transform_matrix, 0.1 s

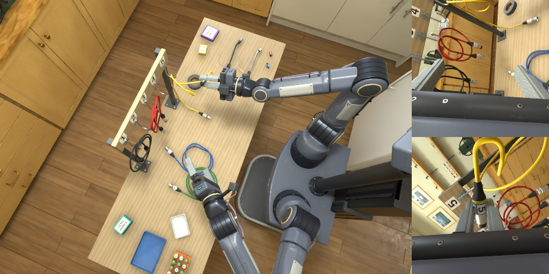R 588 -146 375, 97 8 -21, -22 48 -85, 17. L 487 158 335, 64 -66 -39, -53 -1 -85, 110. Base. Camera 403 282 1222, 11 -26 -96, -93 -37 -1
right matrix: -0.027 -0.222 0.975 0.588 -0.874 0.479 0.084 -0.146 -0.486 -0.849 -0.207 0.375; gripper: 0.017
left matrix: -0.552 -0.531 0.644 0.487 -0.753 -0.014 -0.657 0.158 0.358 -0.848 -0.392 0.335; gripper: 0.110
base: 0.000 0.000 0.000

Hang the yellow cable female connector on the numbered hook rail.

right matrix: -0.118 -0.181 0.976 0.578 -0.650 0.757 0.062 -0.154 -0.751 -0.628 -0.207 0.367; gripper: 0.000
